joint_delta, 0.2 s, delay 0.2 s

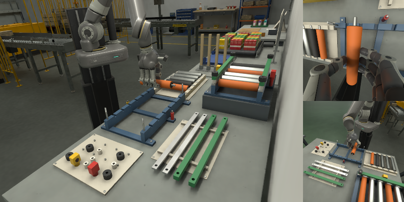R joints -59 31 -45 126 38 56 20, 425 206 159, -12 23 -96, 50 -82 -26, 33, tips 0 -30 175, 30 26 178, 0 26 178, -30 26 178. Torso joints 874. Base. Camera 1299 -231 538, -81 38 -45, 46 89 -8

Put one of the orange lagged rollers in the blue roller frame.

R620579551474567481381485t500520492i500489497m500488497r500488497
